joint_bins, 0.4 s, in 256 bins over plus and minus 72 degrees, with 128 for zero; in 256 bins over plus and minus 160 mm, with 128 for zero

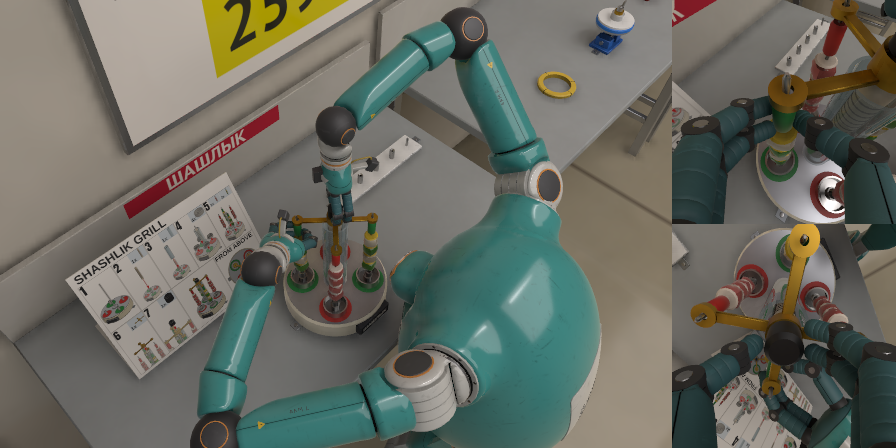R joints 144 51 -106 109 -48 73 114, 364 -48 341, 0 -1 -100, -74 67 0, 34, tips 0 -26 145, 12 25 147, -12 25 147. L joints 74 64 -54 123 -91 41 -91, 432 2 269, 22 -79 -57, -96 -27 0, 11, tips 0 15 145, 12 -13 146, -12 -14 146. Torso joints 472. Base. Camera -37 625 1334, 31 -51 -80, -86 -51 0

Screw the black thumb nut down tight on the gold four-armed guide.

115 130 146 129 118 137 58 70 128 128 128 128 128 128 128 128 128 128 128 128 128 128 128 128 0 128 128 128 128 128 128 128 128 128 128 128 128 128
